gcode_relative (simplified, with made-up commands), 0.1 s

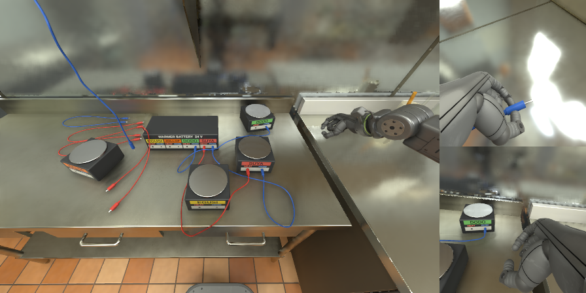R 561 -356 210, 21 51 -84, 94 -34 3, 8, tips 15 24 90, 15 54 92, 6 36 62, -8 34 55, -18 33 50. L 513 328 932, 80 -42 43, -42 -90 -10, 1, tips 15 -28 90, 16 -46 91, 5 -38 53, -9 -36 47, -19 -35 43. Base. Head 0 45. Camera 135 -1 565, 71 0 -71, 0 -100 0

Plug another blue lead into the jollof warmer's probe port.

T1 G91 G1 X0.0 Y0.0 Z0.0 A0.0 B0.0 C0.0 S9.0
T2 G91 G1 X0.0 Y0.0 Z0.0 A0.0 B0.0 C0.0 S0.0
